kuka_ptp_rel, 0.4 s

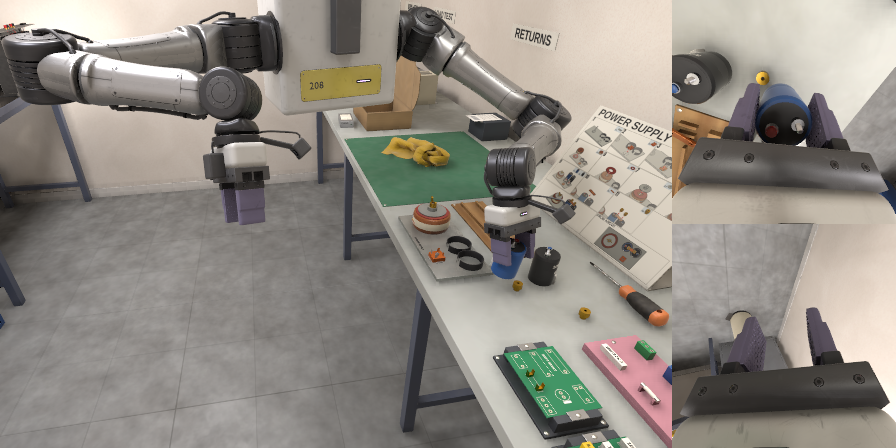R joints 94 68 -97 124 -113 78 -43, 485 -329 1110, 40 -8 -91, 90 24 37, 46. L joints 55 37 -70 102 -134 84 63, 550 173 944, 32 1 -95, 6 -100 1, 49. Torso joints 503. Base. Camera 1048 -411 1429, -79 33 -52, 38 92 0

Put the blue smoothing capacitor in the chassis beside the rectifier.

R: PTP_REL {A1 -0.03, A2 -0.05, A3 0.00, A4 -0.04, A5 -0.03, A6 -0.03, A7 0.03}
L: PTP_REL {A1 -1.71, A2 0.29, A3 -4.42, A4 13.57, A5 -4.82, A6 18.09, A7 42.14}
L: GRIP(38.2)
